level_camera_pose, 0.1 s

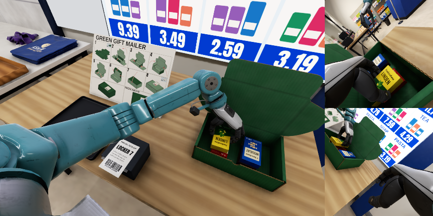R 494 398 42, 6 94 34, 15 -34 93, 42, tips 15 18 124, 21 75 126, 4 75 125. L 218 471 332, 0 100 0, -89 0 45, 53, tips 16 -11 124, 21 -79 126, 4 -78 125. Base. Head 34 45. Camera 542, 0 70 71, 100 0 0
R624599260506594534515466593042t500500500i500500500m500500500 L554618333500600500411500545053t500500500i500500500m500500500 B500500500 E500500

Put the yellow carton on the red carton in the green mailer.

L554622333500600500411500545038t501489499i499507498m500504499
